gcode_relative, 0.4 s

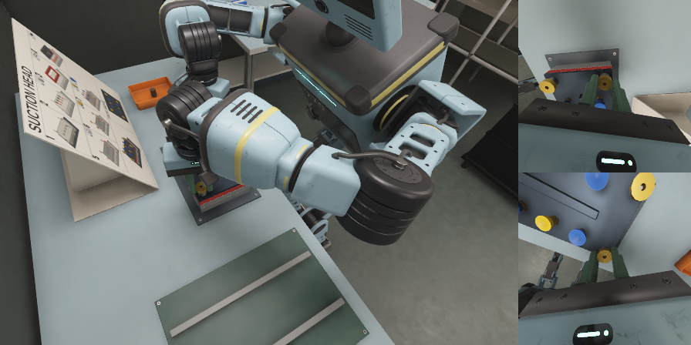R 440 -95 89, 0 0 -100, 62 -78 0, 24. L 539 95 89, 0 1 -100, 95 -30 0, 24. Base. Camera 627 440 589, -34 -50 -79, -86 50 6

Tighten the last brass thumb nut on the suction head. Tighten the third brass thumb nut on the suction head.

T1 G91 G1 X0.3 Y-0.8 Z-0.1 A-0.4 B-0.2 C-47.3 S18.3
T2 G91 G1 X-0.2 Y0.2 Z0.8 A-0.1 B0.4 C-48.0 S18.4
